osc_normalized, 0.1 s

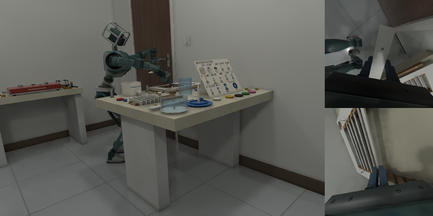R 562 -92 788, 58 41 -70, -55 -44 -71, 5. L 400 201 912, 0 0 -100, 99 -14 0, 35. Base. Camera 447 -2347 1055, 1 97 -22, 100 -2 -6

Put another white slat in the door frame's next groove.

[0.004, -0.001, -0.004, 0.007, 0.007, 0.009, 1.00, 0.000, 0.000, 0.000, 0.000, 0.000, 0.000, 1.00, 0.000, 0.000, 0.000]
